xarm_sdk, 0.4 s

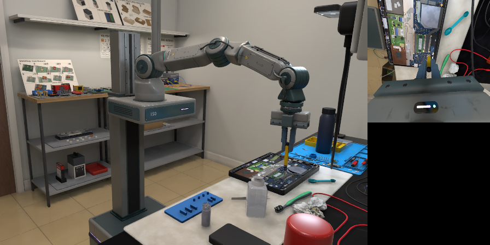R 770 11 130, 2 1 -100, 97 22 2, 10. Base. Camera 1150 -848 409, -69 69 -23, 70 71 2
arm.set_servo_cartesian([770.1, 11.1, 130.3, 178.9, -0.1, 102.8])
arm.set_gripper_position(80)
base.move(0.0, 0.0, 0.0)

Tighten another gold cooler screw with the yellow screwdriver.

arm.set_servo_cartesian([774.2, 10.9, 128.2, 179.6, -0.7, 51.9])
arm.set_gripper_position(0)
